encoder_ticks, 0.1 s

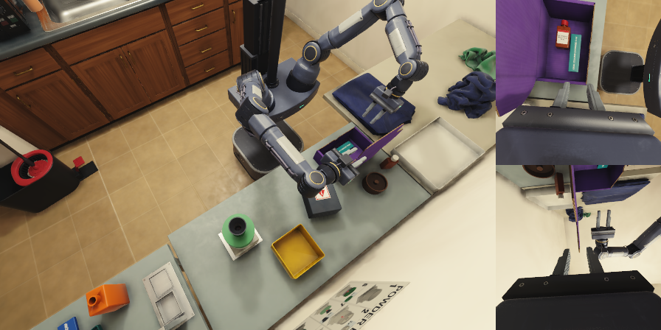R joints 22 52 32 43 33 89 89, 625 -146 274, 0 98 -21, -100 0 0, 31. L joints 10 31 31 82 -15 72 -67, 505 108 169, -1 -36 -93, -100 -1 1, 33. Torso joints 438. Base. Camera 734 -656 956, -38 24 -89, 56 83 -1
2293,2645,2410,2541,2426,3066,3059,31,2157,2398,2396,2979,1878,2865,1283,33,438,0,0,2048

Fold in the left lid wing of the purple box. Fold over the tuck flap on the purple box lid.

2292,2646,2410,2539,2426,3067,3060,31,2218,2434,2400,2834,1939,2987,1222,31,438,0,0,2048
